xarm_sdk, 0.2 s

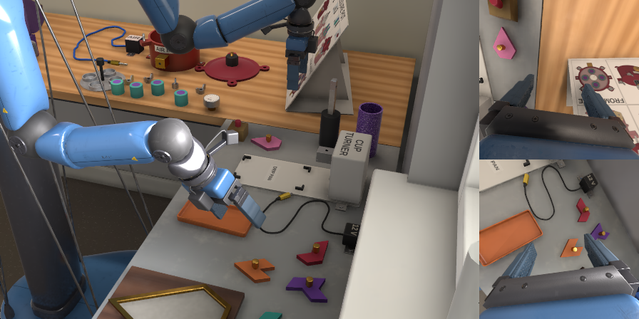R 521 -196 97, 45 29 -85, 86 -39 33, 94. L 505 363 123, 0 0 -100, 0 100 0, 94. Base. Camera 788 -1021 820, -25 79 -57, 95 30 0
right.set_servo_cartesian([520.6, -195.6, 97.3, 158.9, -25.0, 74.8])
right.set_gripper_position(850)
left.set_servo_cartesian([504.8, 362.7, 123.3, 180.0, 0.1, -180.0])
left.set_gripper_position(850)
base.move(0.0, 0.0, 0.0)

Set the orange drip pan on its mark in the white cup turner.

right.set_servo_cartesian([515.2, -191.1, 97.0, 158.4, -24.2, 76.5])
left.set_servo_cartesian([501.9, 354.6, 124.0, 180.3, 2.3, -180.0])
left.set_gripper_position(488)
